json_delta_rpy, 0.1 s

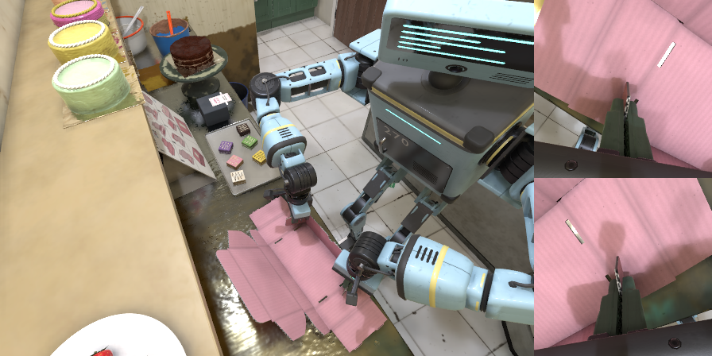R 478 -90 865, 7 0 -100, -37 -93 -2, 2. L 488 164 863, 7 0 -100, 28 -96 2, 2. Base. Camera 773 259 1682, -31 -52 -79, -82 57 -6

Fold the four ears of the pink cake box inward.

{"right": {"position": {"x": -2.9, "y": -4.2, "z": 0.3}, "rotation": {"roll": 0.4, "pitch": 0.0, "yaw": -7.1}, "grip": 0.00}, "left": {"position": {"x": -2.5, "y": 4.9, "z": -0.1}, "rotation": {"roll": -0.5, "pitch": 0.1, "yaw": 7.0}, "grip": 0.00}}
